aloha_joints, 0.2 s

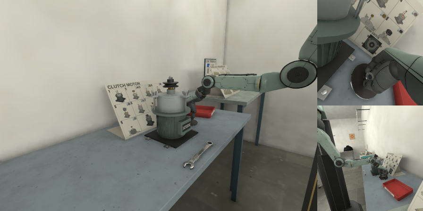R joints -72 15 75 0 -53 0, 247 579 28, 0 0 -100, 31 95 0, 23, tips 20 35 148, 31 74 150, 8 79 149, -13 48 76. Torso joints 705. Base. Camera -614 366 337, 88 42 -24, 42 -91 -4
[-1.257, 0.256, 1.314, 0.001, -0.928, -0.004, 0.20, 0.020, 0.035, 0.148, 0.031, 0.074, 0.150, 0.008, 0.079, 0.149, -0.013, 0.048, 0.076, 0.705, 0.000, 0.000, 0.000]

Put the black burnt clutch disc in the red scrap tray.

[-1.257, 0.257, 1.314, 0.001, -0.928, -0.004, 0.06, 0.021, 0.047, 0.145, 0.030, 0.067, 0.148, 0.008, 0.074, 0.148, -0.013, 0.048, 0.074, 0.705, 0.000, 0.000, 0.000]
